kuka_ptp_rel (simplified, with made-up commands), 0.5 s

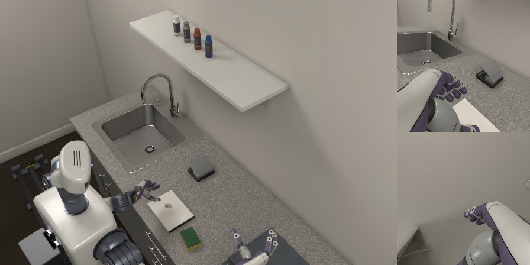R joints -6 44 65 124 -89 62 -101, 405 -466 541, 65 75 11, 75 -66 -2, 96, tips 15 -12 123, 21 106 124, 4 106 125, -13 107 122, -28 104 102. L joints -6 27 -39 135 -36 -80 116, 444 150 147, 66 -36 -66, -55 -83 -9, 57, tips 15 -11 125, 21 -83 125, 4 -83 125, -12 -83 122, -27 -86 109. Torso joints 871. Base. Camera -139 -885 1572, 47 57 -67, 74 -67 -4

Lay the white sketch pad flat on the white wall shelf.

L: PTP_REL {A1 3.76, A2 -1.90, A3 -2.15, A4 -3.60, A5 4.52, A6 -10.69, A7 -10.40}
L: GRIP(57.2)
